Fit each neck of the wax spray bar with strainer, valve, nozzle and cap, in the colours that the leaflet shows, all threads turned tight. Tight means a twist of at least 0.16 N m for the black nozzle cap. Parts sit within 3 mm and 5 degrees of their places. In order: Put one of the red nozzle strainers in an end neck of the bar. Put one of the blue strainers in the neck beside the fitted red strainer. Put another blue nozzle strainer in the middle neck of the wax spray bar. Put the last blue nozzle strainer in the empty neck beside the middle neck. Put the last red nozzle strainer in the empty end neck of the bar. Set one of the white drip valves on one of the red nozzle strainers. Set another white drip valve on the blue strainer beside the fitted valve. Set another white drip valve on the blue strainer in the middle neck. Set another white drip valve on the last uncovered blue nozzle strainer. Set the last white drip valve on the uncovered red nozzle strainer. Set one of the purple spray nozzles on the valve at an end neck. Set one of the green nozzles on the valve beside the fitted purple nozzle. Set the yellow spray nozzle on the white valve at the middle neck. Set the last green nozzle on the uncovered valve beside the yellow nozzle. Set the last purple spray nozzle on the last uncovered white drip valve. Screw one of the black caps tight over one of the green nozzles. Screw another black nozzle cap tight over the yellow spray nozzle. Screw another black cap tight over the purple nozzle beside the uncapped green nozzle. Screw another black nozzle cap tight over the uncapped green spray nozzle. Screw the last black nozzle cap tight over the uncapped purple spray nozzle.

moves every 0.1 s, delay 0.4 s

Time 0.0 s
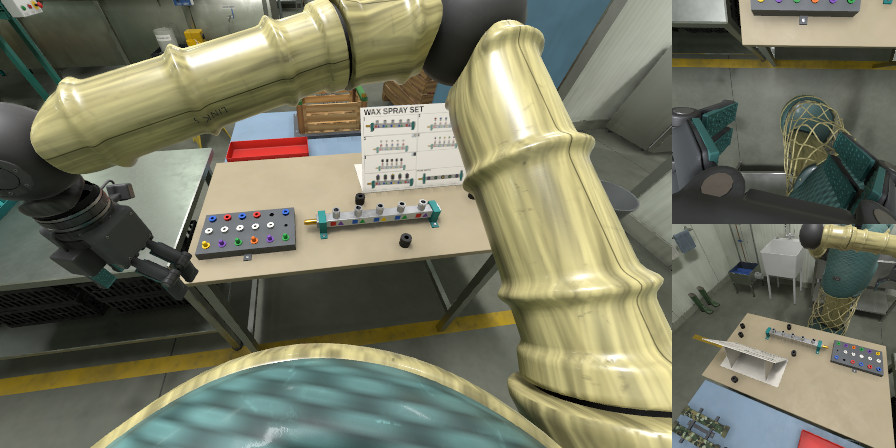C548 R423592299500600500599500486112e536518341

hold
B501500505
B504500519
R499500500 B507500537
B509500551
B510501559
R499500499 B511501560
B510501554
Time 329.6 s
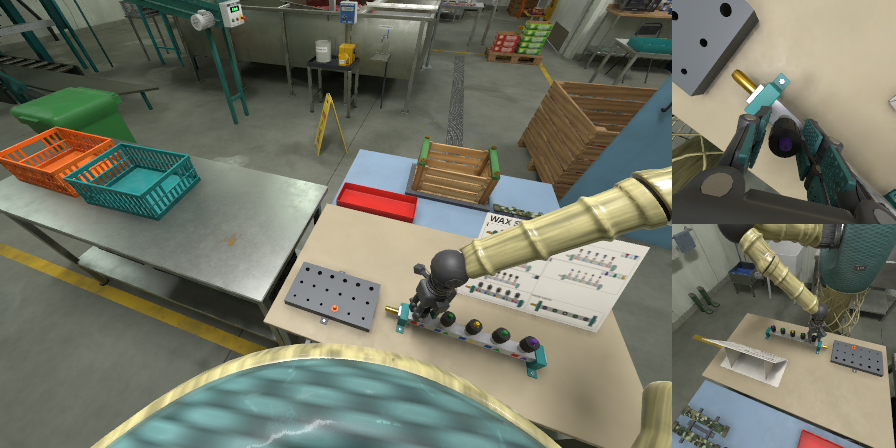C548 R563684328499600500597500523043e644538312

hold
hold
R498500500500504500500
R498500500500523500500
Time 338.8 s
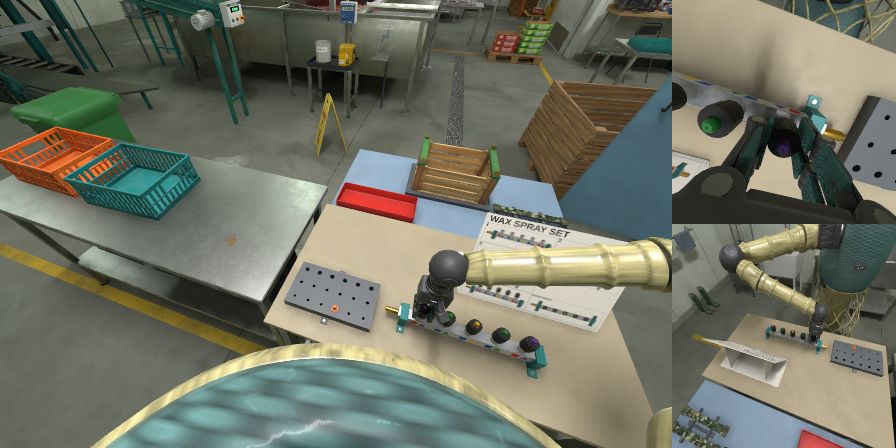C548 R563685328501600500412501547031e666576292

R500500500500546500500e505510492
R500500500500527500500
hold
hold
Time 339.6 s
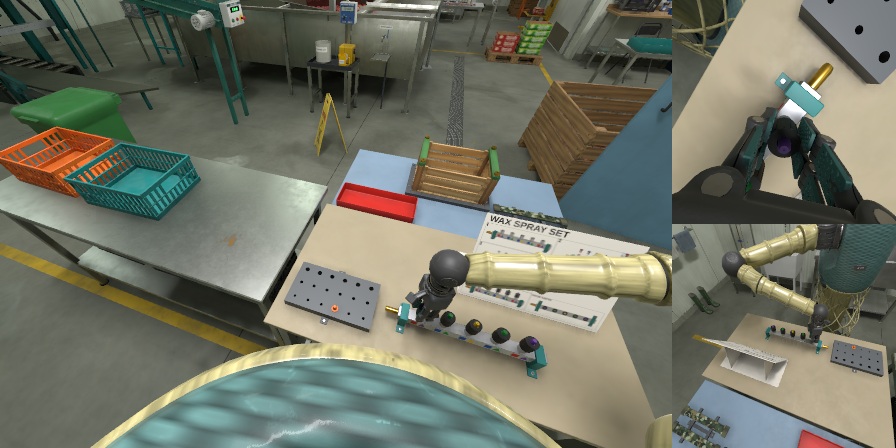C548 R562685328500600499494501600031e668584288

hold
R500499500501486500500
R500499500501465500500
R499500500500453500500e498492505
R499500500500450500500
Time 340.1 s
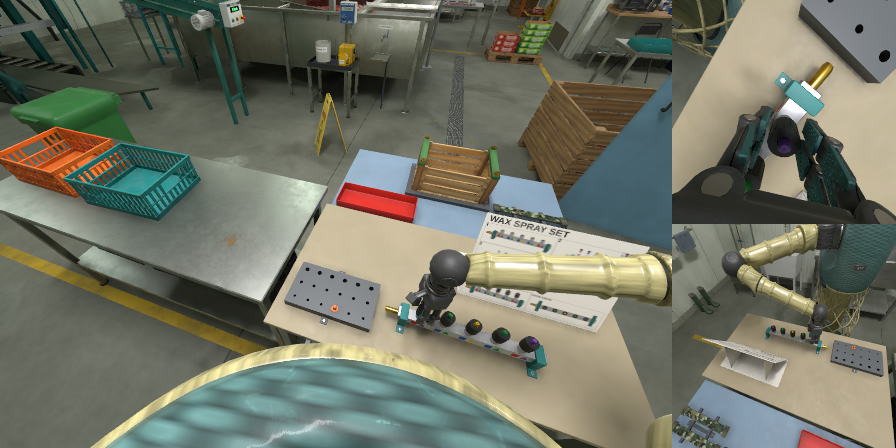C548 R562686328500600499494501600043e668584288

R499499500500449500500
R499499499500449500500
R499500500500449500500
R500500500500449500500e496489506
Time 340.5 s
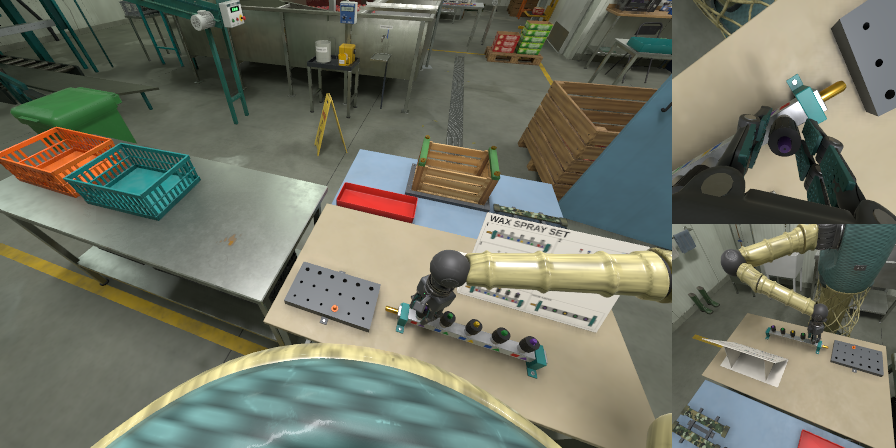C548 R563685328500600500443500582043e667580290

R500499500500450500500
R499499500500450500500
R499499501500449500500
R499500500500449500500e495488507
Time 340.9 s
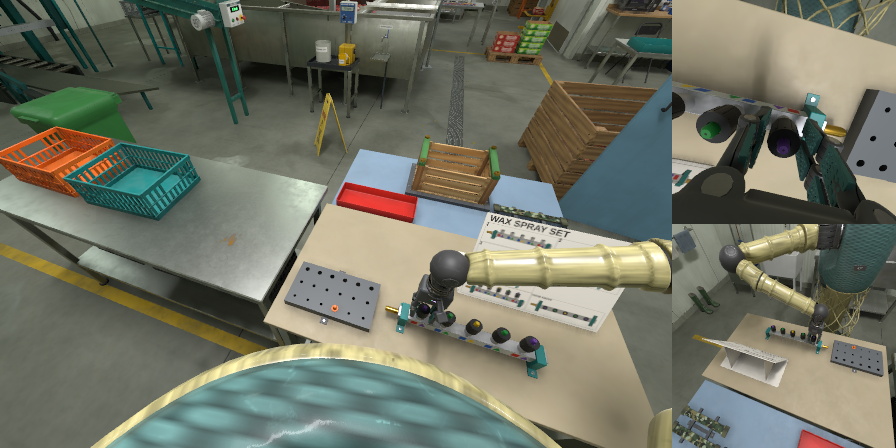C548 R563685328500600500402500518043e665573293

R499500500500449500500
R500500500501449500500
R500500500501450500500
R499499500500450500500e492486508
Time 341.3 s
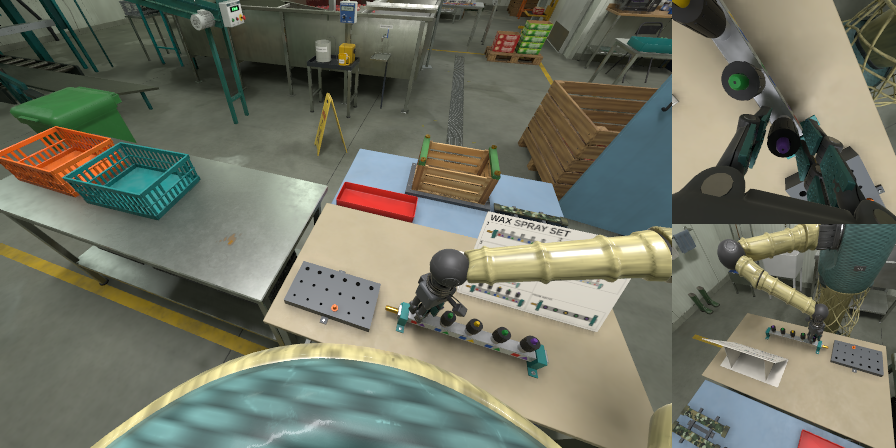C548 R563685328500600500418500443043e663567297

R499499500500449500500
R500499500500449500500
R499500500500449500500e489481511
R499500500500449500500
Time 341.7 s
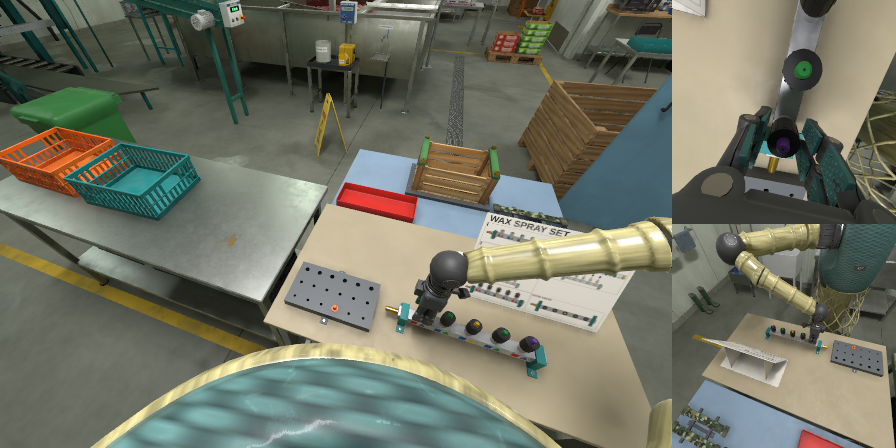C548 R562685328500600501481501402043e659561300

R499499500500449500500e487481511
R499499500500450500500
R500500500500450500500
R500500500501449500500e482479512
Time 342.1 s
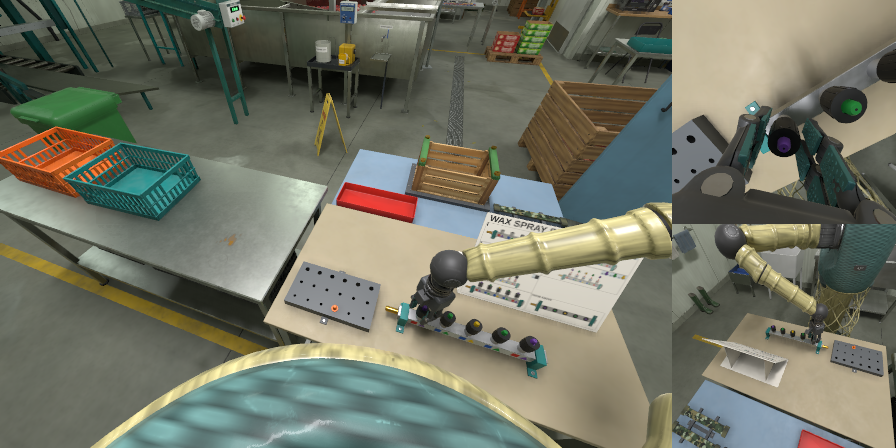C548 R562685328500600500556500417043e655552305

R499499500501449500500
R499499500500450499500e479478514
R499499500500463499500
R499500500500484500500
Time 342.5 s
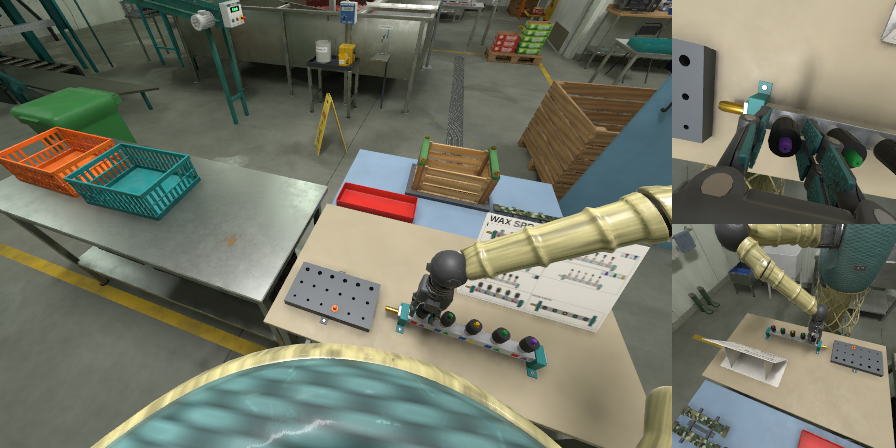C548 R563686328499600500598501481043e648543310

hold
R501500500500500500477
hold
hold
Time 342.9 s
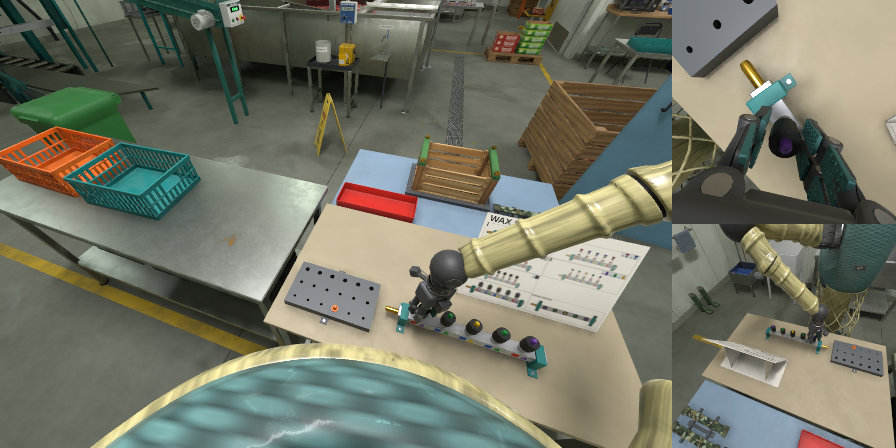C548 R563685328500600500591500542043e641536314

hold
hold
R499500500500514500500
R499500499500536500500
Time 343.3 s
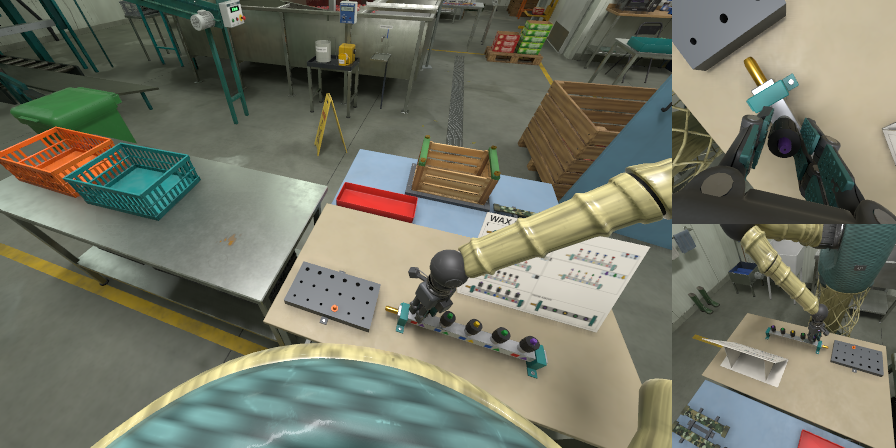C548 R563685328500600500591500543031e641536314

R499500499500550500500e521525487
R499500499499553500500
R499500499499553501500e519525486
R498500500499554500500
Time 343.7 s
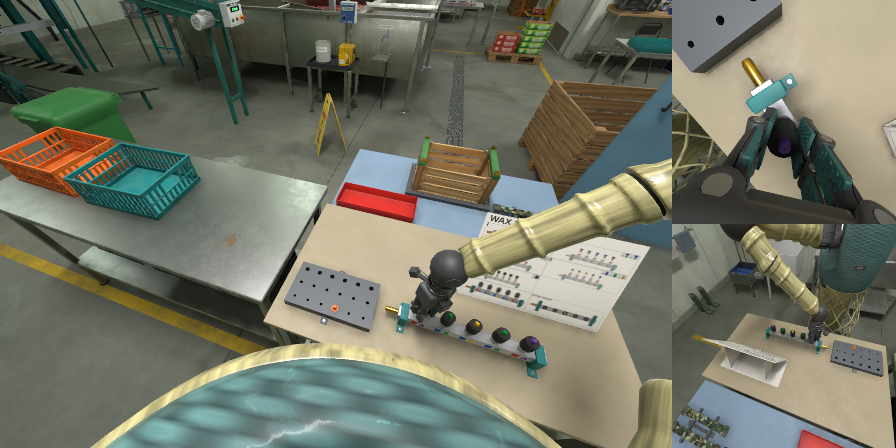C548 R563685328500600500596500527030e644539312

R498500500499554500500e516524488
R498500500500554501500
R499500500500554501500
R499500500499553501500e512520488
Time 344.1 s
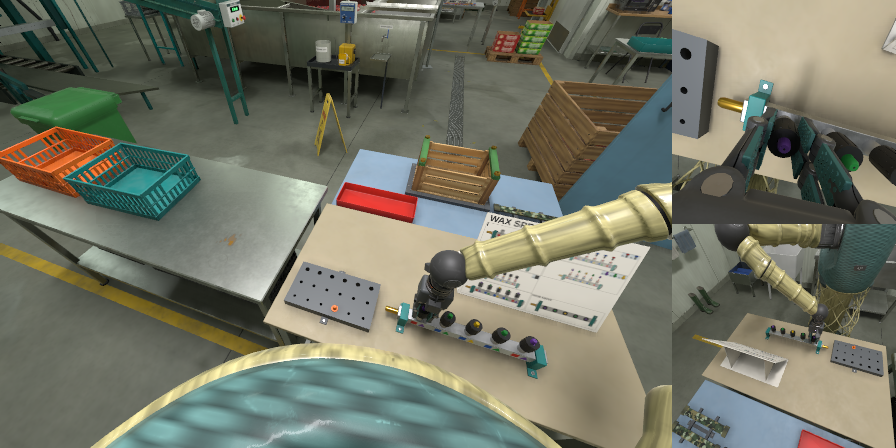C548 R563685328500600500586500450030e652549307

R499500500500553501500
R499500500500553501500e510519489
R499500500499553501500
R499500500500553501500e510519488
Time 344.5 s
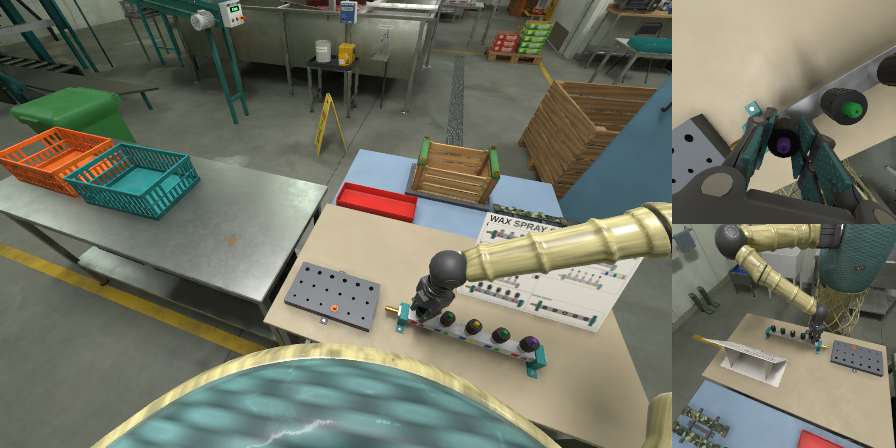C548 R563685328501600500522500402030e658558302

R499500500500552501500
R499500500500552501500e507517490
R499500500500551501500
R499500500500551501500
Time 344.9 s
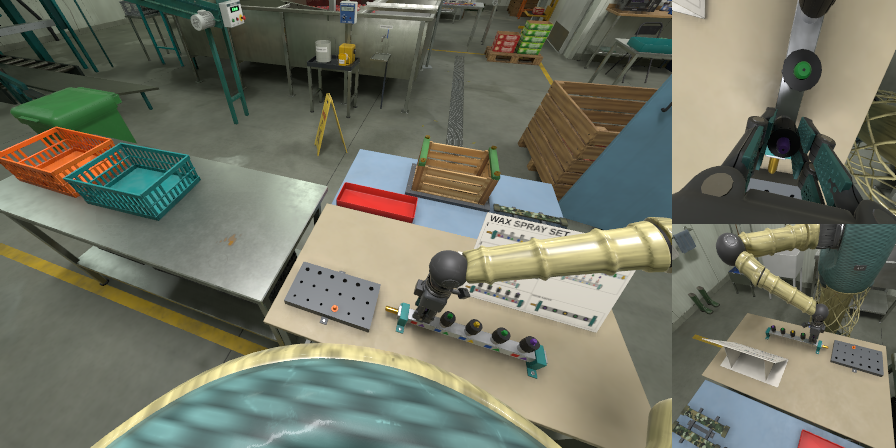C548 R563686328501600500444501417030e662566298

R500500500500551501500e506515490
R500500500500550501500
R500500500500550501500
R500500500500550501500e505515490
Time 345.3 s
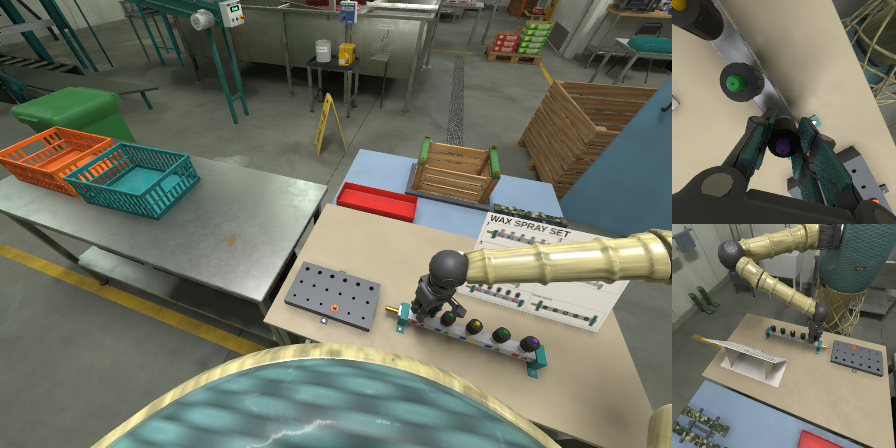C548 R562685328501600500402501482030e664572295

R500500500500548500500
R500500500500541500500
R500500500500532500500
R500500500500524500500
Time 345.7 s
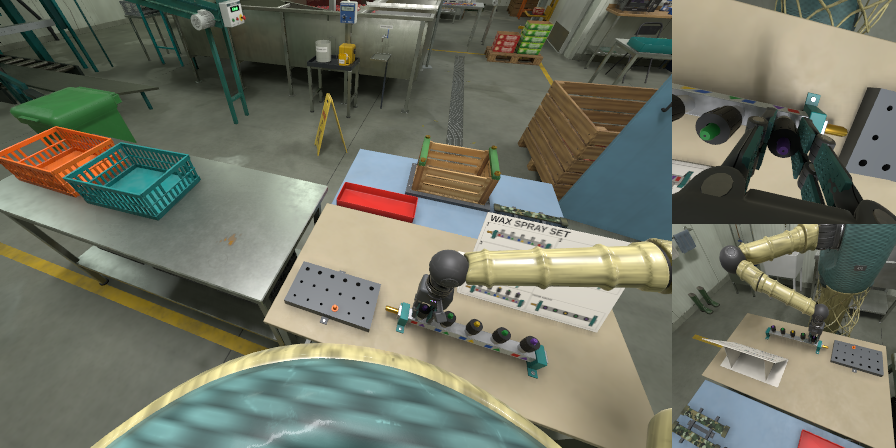C548 R562685328501600500417501556030e667578291

R500500500500517500500
R500500500500510500500e503504496
R501500500500505500500
hold
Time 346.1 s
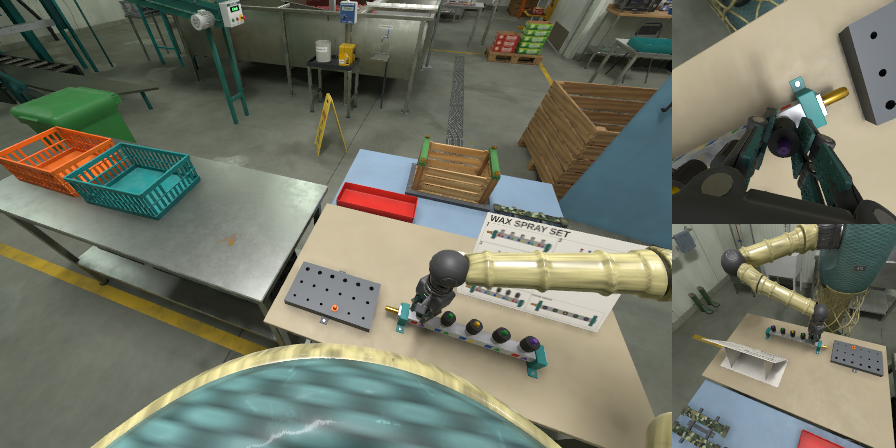C548 R562685328500600500461500592030e667581290

R501500500500501500500
hold
hold
R500500500500505500500
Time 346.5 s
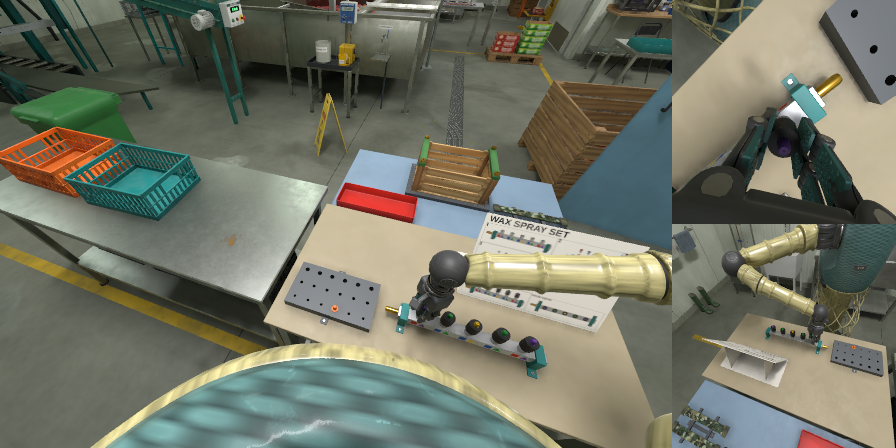C548 R562686328500600500474500597030e668583289

R501500500500510500500
R501500500500509500500
R501500500500506500500
R501500500500504500500
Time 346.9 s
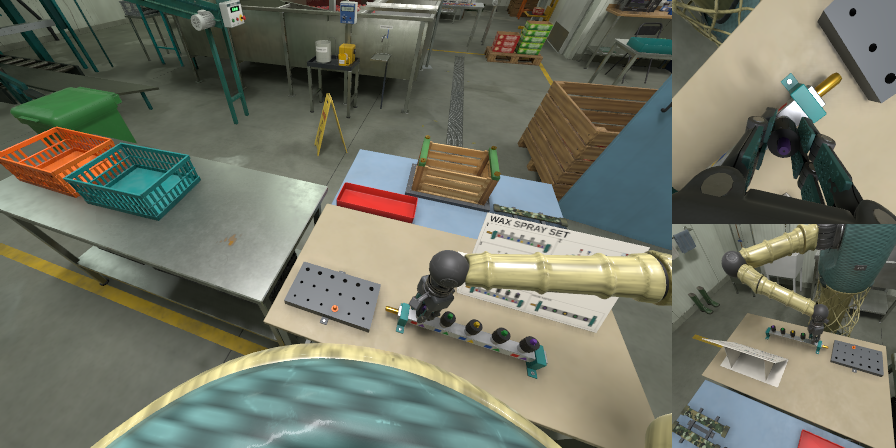C548 R562686328500600500476500597030e668583289

hold
hold
R500500500500505500500
R500500500500510500500
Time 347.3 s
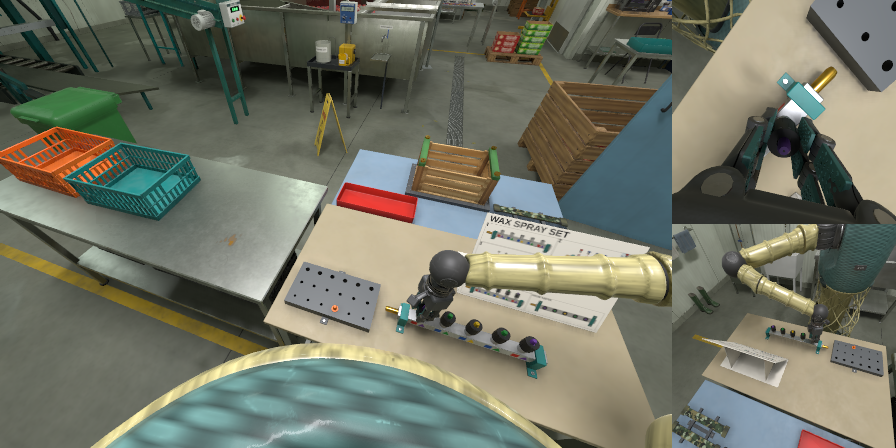C548 R562686328500600500487500599030e668584288

R500500500500510500500
R500500500500507500500
hold
hold
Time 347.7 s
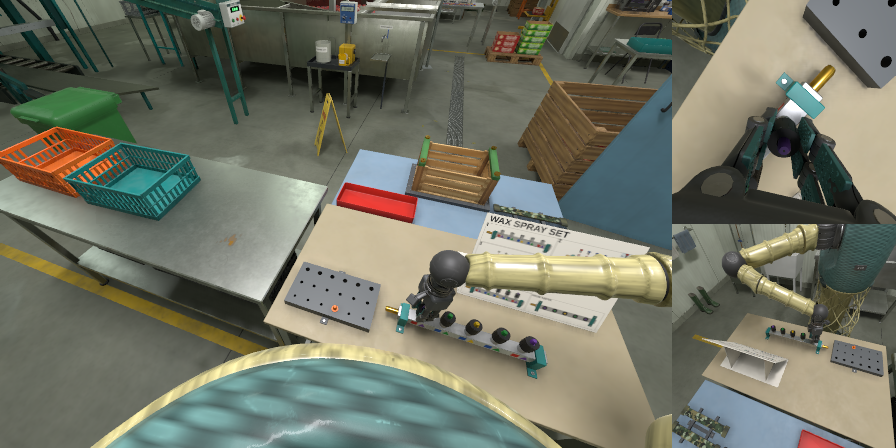C548 R562686328500600500493500600030e668584288

R500500500500501500516
hold
hold
hold
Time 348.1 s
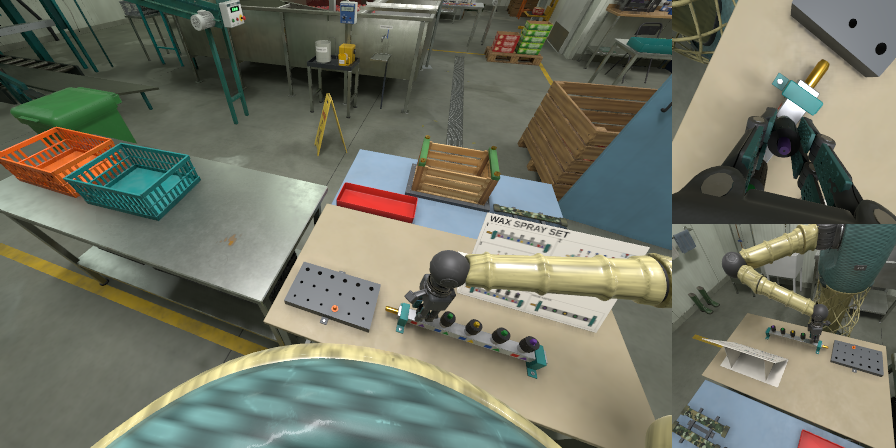C548 R562686328500600500501500600030e668584288

hold
hold
R500489499
R500477499
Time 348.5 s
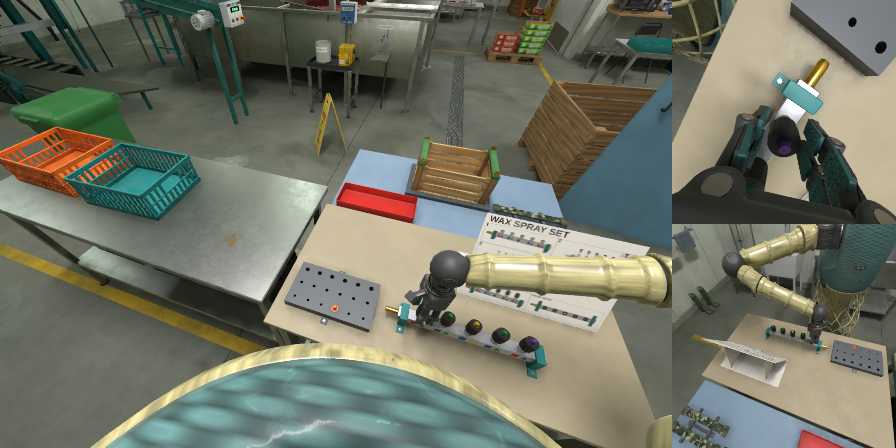C548 R562686328500600500502500600046e668585288

R499465500e504487493
R498459500500500500524
R499459500
R500463500
R499472500
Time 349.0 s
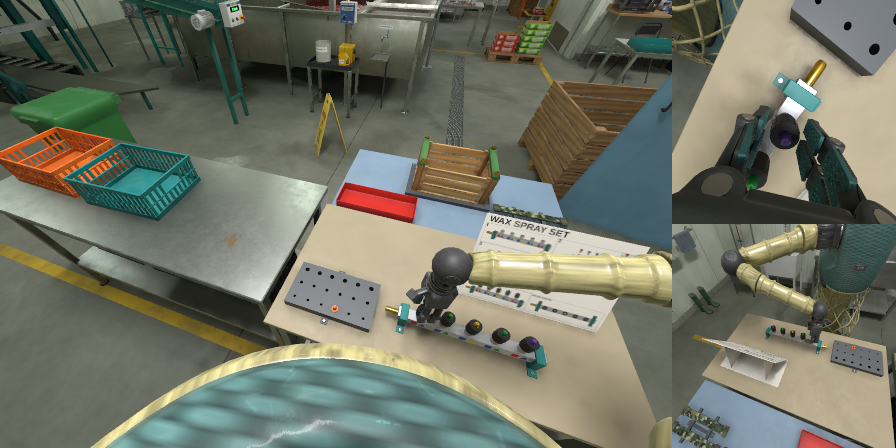C548 R563679328500600500502500600046e669581286

R499481500
R499491500
R500497500
R500500500
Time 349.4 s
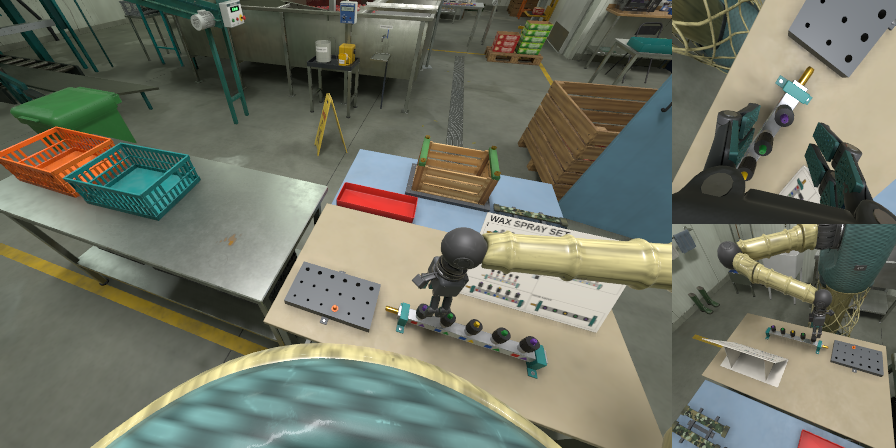C548 R563662328499600500502500600070e671573283

hold
hold
hold
hold
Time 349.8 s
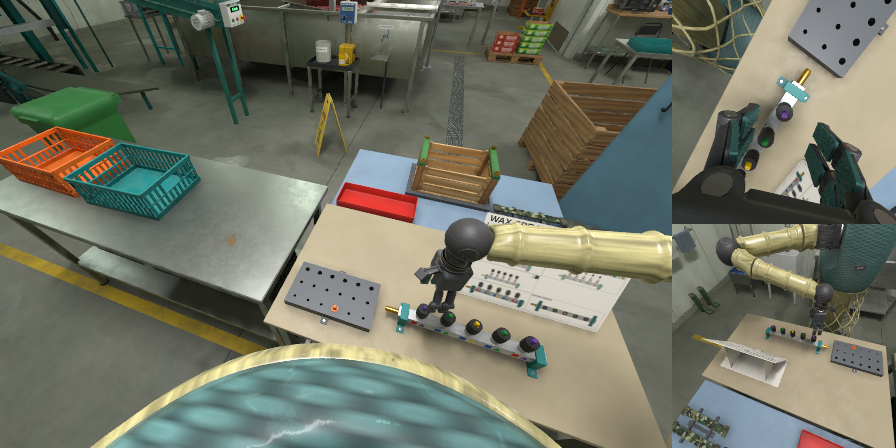C548 R563658328500600500502500600070e671571282

hold
hold
hold
hold
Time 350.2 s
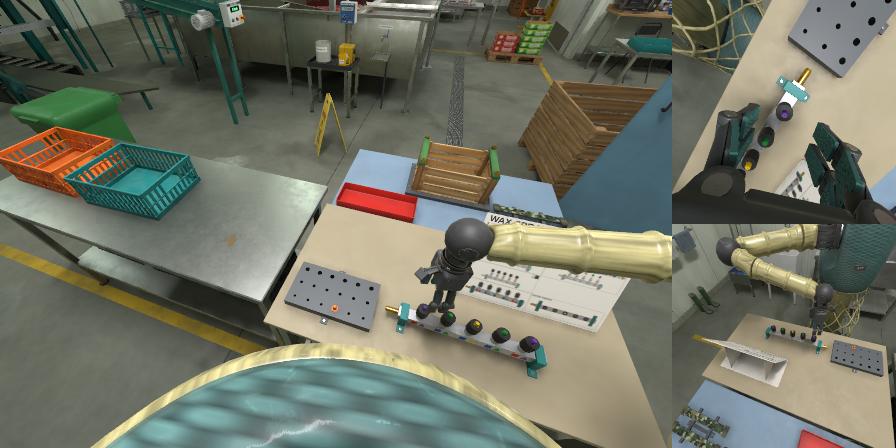C548 R563658328500600500502500600070e671571282

hold
hold
hold
hold
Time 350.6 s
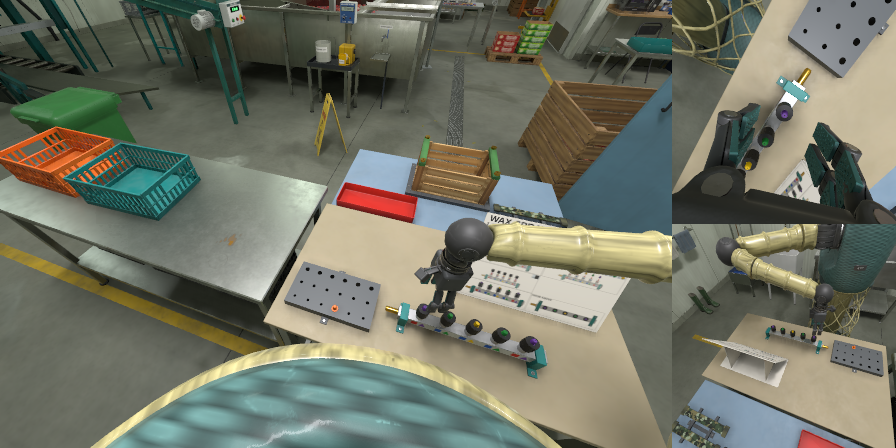C548 R563658328500600500502500600070e671571282

done
